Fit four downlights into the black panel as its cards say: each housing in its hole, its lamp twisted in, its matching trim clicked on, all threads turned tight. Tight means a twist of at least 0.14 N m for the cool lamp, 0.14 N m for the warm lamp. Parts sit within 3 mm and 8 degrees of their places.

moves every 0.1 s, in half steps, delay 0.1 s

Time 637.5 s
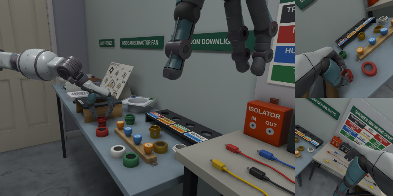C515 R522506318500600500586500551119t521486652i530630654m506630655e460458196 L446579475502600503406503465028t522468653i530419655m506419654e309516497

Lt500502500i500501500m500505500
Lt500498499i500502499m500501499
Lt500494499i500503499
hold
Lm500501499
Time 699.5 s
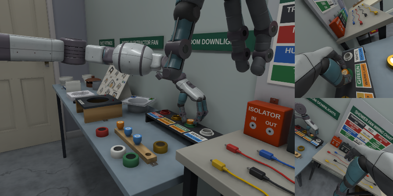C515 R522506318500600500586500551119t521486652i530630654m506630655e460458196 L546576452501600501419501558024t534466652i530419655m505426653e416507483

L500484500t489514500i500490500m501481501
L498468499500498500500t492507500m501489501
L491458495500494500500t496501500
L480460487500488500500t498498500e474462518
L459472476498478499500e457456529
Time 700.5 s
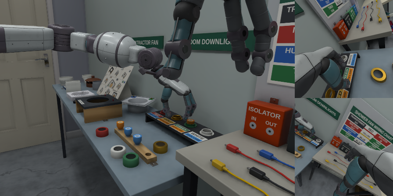C515 R522506318499600500586501551119t521486652i530630654m506630655e460458196 L524568440503600501404502528048t522476653i530408655m506408654e397491494

L403508444499462502500
L405508445499460502500e462506516
L406508447497460501500e468508513
L407508448498462499500e477510508
L422502456500468500500
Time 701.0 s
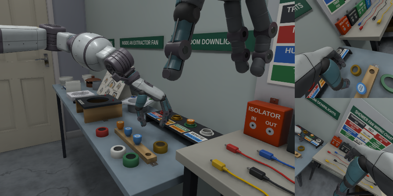C515 R522506318499600500586501551119t521486652i530630654m506630655e460459196 L503570427504600501400504497048t522476653i530408655m506408654e388492498

L440504464499476502500
L464504478501484503500
L484504492501492503500
L496502498
hold
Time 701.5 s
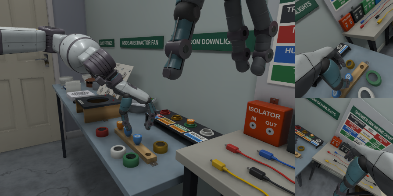C515 R522506318499600500586501551119t521486652i530630654m506630655e460458196 L492570421504600502402504482048t522476653i530408655m506408654e386494499

hold
L500514500t500499500i500502500m500501500
L498528499499500502500t500496500i500505500m500504500
L498538499t500496500e505512498
L500536500t500496500i500505500m500504500e506514497
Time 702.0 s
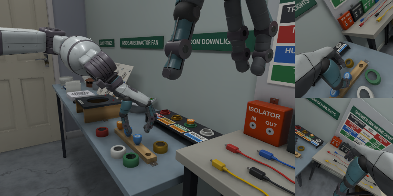C515 R522506318500600500586500551119t521486652i530630654m506630655e459458196 L491574421503600501402503482043t522474653i530411655m506410654e387495499

L500528500t500497500i500505500m500504500
L498522499t500497500i500505500m500504500
L498510499t500497500i500505500m500504500
Lt500496500i500505500m500504500
L500500500i500505500m500504500
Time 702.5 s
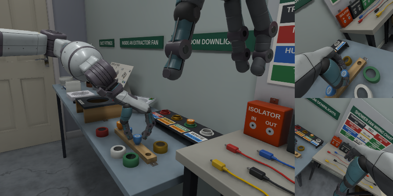C515 R522506318499600500586501551119t521486652i530630654m506630655e460458196 L491579421502600501402503482031t522470653i530419655m506416654e387498498

Lt499496500i500505500m500504500
Lt500501500i500500499m500504500
Lt500501500i500499499m500504500
Li500499500m500504501
Lt500497500m500499500
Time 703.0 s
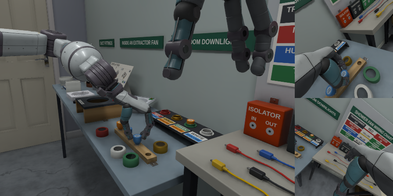C515 R522506318500600500586500551119t521486652i530630654m506630655e460458196 L491579421503600501402503482028t521470653i530421654m506422654e387498498

Lt500493499i500502500m500499500
Lm500500499
Lt500496499
L500492500t500496499i500503499m500503499
L500474500i500504499
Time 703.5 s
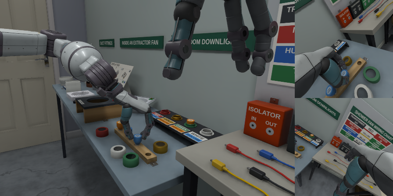C515 R522506318500600500586500551119t521486652i530630654m506630655e460458196 L491579421503600501402503482026t521467653i530420655m506421654e387498498

L504458500500496500500t500494499m500503499
L509452500500488500500e515472492
L526458502499478502500e531472489
L548470508499470502500e552480480
L567482511501466503500e566492474
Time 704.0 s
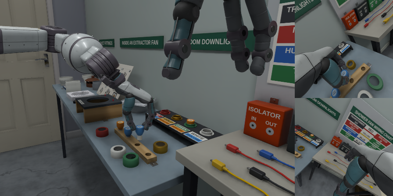C515 R522506318500600500586500551119t521486652i530630654m506630655e460458196 L496569421502600501405502469025t521467653i530421655m506422654e392493496

L578488512502464501500e578496464
L579490513502462501500t500493499i499504499m500503499e576496464
L579490513501462498500t500492499i499505499m500504499e577498457
L579490513501462498500e572500459
L579490513501462498500e571500456
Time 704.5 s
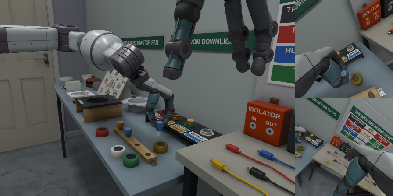C515 R522506318500600500586501551119t521486652i530630654m506630655e460458197 L513566424501600501418501443025t521467653i530421655m506422654e407492489

L579492513500462500500e571498452
L582490512500464500500t500492498
L582490512502464501500
L579494513503462499500
L579492513501462498500e567500438
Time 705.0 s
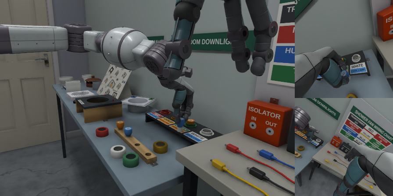C515 R522506318500600500586501551119t521486652i530630654m506630655e460457197 L533564428499600501441500419024t521467653i530422655m506422655e425493477

L579494513501462498500
L579494513501464498500
L575498513501464498500
L566500512501470498500
L552500509503476499500
